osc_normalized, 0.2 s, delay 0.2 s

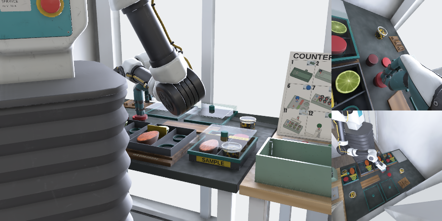R 409 -366 57, 1 0 -100, 99 -16 1, 0, tips 15 42 123, 24 49 125, 6 49 124, -10 40 62, -21 40 56. Base. Camera -807 33 439, 89 -36 -28, -38 -92 -2

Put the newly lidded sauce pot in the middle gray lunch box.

[-0.001, -0.001, -0.022, 0.000, 0.000, 0.000, 0.99, 0.007, 0.032, -0.038, -0.004, -0.015, -0.013, -0.001, -0.014, -0.014, 0.000, 0.000, 0.000, 0.001, -0.001, -0.008, 0.000, 0.000, 0.000]
